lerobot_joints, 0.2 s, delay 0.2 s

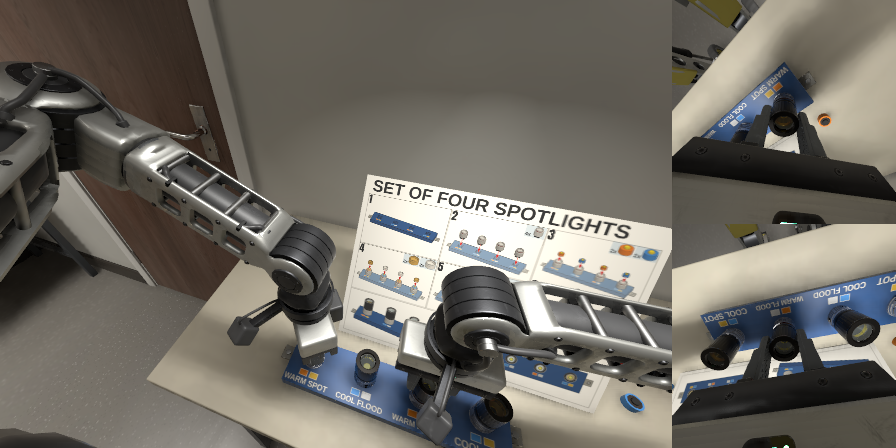R joints 64 31 -87 127 -114 95 97, 285 -70 74, 0 0 -100, 4 100 0, 35. L joints 97 34 -120 129 78 -66 -139, 296 110 74, 0 0 -100, 83 56 0, 35. Torso joints 428. Base. Camera 120 23 508, 71 20 -67, 27 -96 0
{"right_j1.pos": 63.7, "right_j2.pos": 30.8, "right_j3.pos": -86.8, "right_j4.pos": 126.7, "right_j5.pos": -114.1, "right_j6.pos": 95.1, "right_j7.pos": 96.5, "right_grip.pos": 32, "left_j1.pos": 97.1, "left_j2.pos": 33.5, "left_j3.pos": -120.3, "left_j4.pos": 129.0, "left_j5.pos": 77.5, "left_j6.pos": -65.8, "left_j7.pos": -139.2, "left_grip.pos": 32, "t1.pos": 428.5, "forward.pos": 0.0, "left.pos": 0.0, "turn_left.pos": 0.0}

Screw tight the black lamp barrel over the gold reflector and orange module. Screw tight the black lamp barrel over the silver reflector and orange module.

{"right_j1.pos": 56.8, "right_j2.pos": 30.3, "right_j3.pos": -80.1, "right_j4.pos": 126.7, "right_j5.pos": -117.5, "right_j6.pos": 100.2, "right_j7.pos": 143.4, "right_grip.pos": 23, "left_j1.pos": 98.3, "left_j2.pos": 32.9, "left_j3.pos": -121.7, "left_j4.pos": 128.8, "left_j5.pos": 78.0, "left_j6.pos": -64.5, "left_j7.pos": -162.7, "left_grip.pos": 44, "t1.pos": 428.1, "forward.pos": 0.1, "left.pos": -0.1, "turn_left.pos": 0.0}
